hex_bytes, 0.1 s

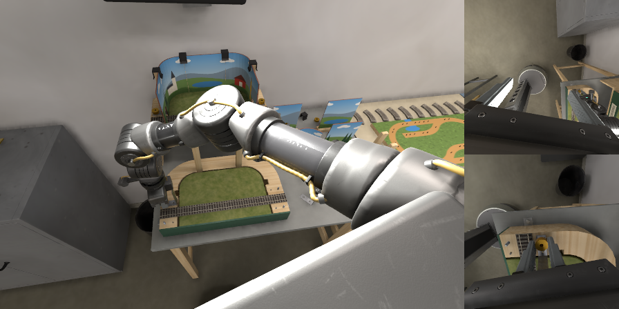R -227 682 337, 0 100 0, -30 0 95, 24. L -478 268 25, 0 100 0, 21 0 98, 110. Base. Head -23 52. Camera 766, 0 79 62, 100 0 0

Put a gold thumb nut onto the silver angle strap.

800800800809801AAEFF3800800800800800800000800800800800800
